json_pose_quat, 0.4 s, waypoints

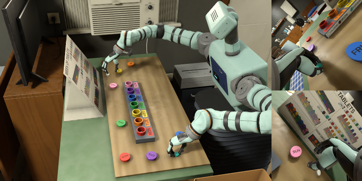R 657 -243 87, -1 0 -100, 99 11 -1, 37, tips 13 14 105, 18 63 105, 4 64 105. L 449 340 21, -1 0 -100, -100 1 1, 14, tips 13 -27 104, 18 -52 105, 3 -54 105. Base. Camera 734 1069 871, -13 -81 -57, -99 17 -1
{"right": {"position": [0.657, -0.243, 0.087], "rotation": [0.006, -0.665, -0.747, 0.002], "gripper": 0.037, "thumb": [0.013, 0.014, 0.105], "index": [0.018, 0.063, 0.105], "middle": [0.004, 0.064, 0.105]}, "left": {"position": [0.449, 0.340, 0.021], "rotation": [0.004, 0.705, -0.709, -0.002], "gripper": 0.014, "thumb": [0.013, -0.027, 0.104], "index": [0.018, -0.052, 0.105], "middle": [0.003, -0.054, 0.105]}, "base": [0.000, 0.000, 0.000]}

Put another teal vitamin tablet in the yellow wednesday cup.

{"right": {"position": [0.673, -0.320, 0.060], "rotation": [0.004, -0.675, -0.738, 0.007], "gripper": 0.038, "thumb": [0.013, 0.015, 0.105], "index": [0.018, 0.064, 0.105]}, "left": {"position": [0.452, 0.331, 0.056], "rotation": [0.006, 0.699, -0.715, -0.004], "gripper": 0.000, "thumb": [0.013, -0.034, 0.103], "index": [0.018, -0.047, 0.104], "middle": [0.003, -0.051, 0.104]}}
